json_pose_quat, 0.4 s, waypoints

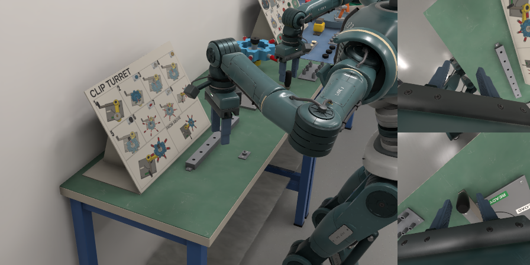R 380 -206 86, -1 0 -100, 31 95 -1, 51. L 300 418 181, 0 0 -100, 77 -64 0, 55. Base. Camera -219 1357 798, 46 -74 -50, -85 -53 1
{"right": {"position": [0.380, -0.206, 0.086], "rotation": [0.003, -0.156, -0.988, 0.003], "gripper": 0.051}, "left": {"position": [0.300, 0.418, 0.181], "rotation": [0.001, -0.904, -0.427, -0.002], "gripper": 0.055}, "base": [0.000, 0.000, 0.000]}

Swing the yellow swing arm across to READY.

{"right": {"position": [0.380, -0.206, 0.089], "rotation": [0.003, -0.157, -0.988, 0.003], "gripper": 0.062}, "left": {"position": [0.301, 0.418, 0.181]}}
